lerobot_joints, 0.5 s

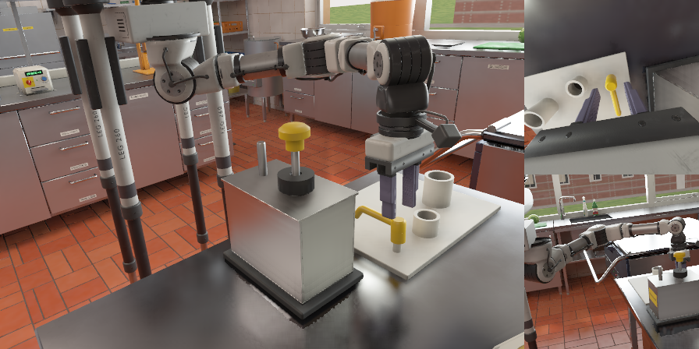R joints -50 97 87 81 86 91 146, 836 101 1018, 6 0 -100, 7 -100 0, 44. Torso joints 687. Camera 1186 -376 1330, -77 49 -40, 56 83 -7
{"j1.pos": -50.4, "j2.pos": 96.6, "j3.pos": 86.8, "j4.pos": 80.5, "j5.pos": 86.1, "j6.pos": 91.2, "j7.pos": 145.7, "grip.pos": 40, "t1.pos": 687.3}

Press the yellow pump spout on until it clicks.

{"j1.pos": -50.5, "j2.pos": 95.3, "j3.pos": 87.9, "j4.pos": 80.7, "j5.pos": 87.2, "j6.pos": 89.9, "j7.pos": 145.8, "grip.pos": 40, "t1.pos": 687.3}
